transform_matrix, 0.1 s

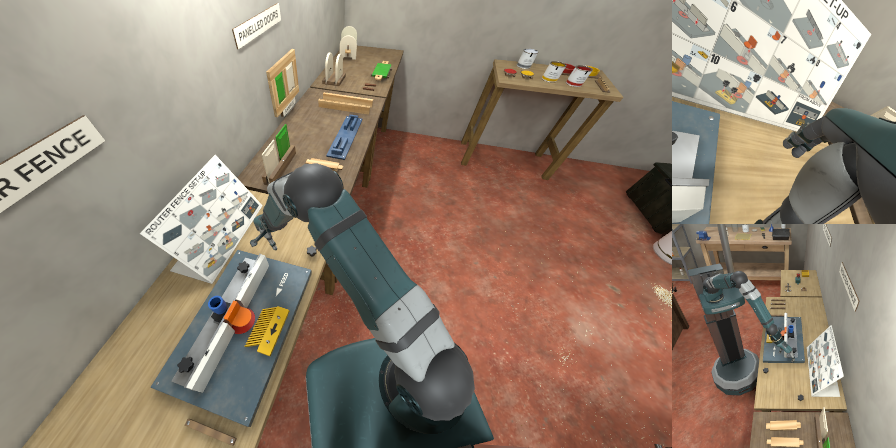R 621 315 133, 0 -1 -100, 88 47 0, 96, tips 15 -10 124, 21 104 125, 4 103 126. Base. Camera 15 160 925, 62 -11 -78, -17 -99 0
matrix: -0.474 0.881 -0.002 0.621 0.881 0.474 -0.006 0.315 -0.004 -0.005 -1.000 0.133; gripper: 0.096; thumb: 0.015 -0.010 0.124; index: 0.021 0.104 0.125; middle: 0.004 0.103 0.126
base: 0.000 0.000 0.000

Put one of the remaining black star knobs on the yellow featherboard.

matrix: -0.428 0.904 0.000 0.672 0.904 0.428 0.002 0.307 0.002 0.000 -1.000 0.111
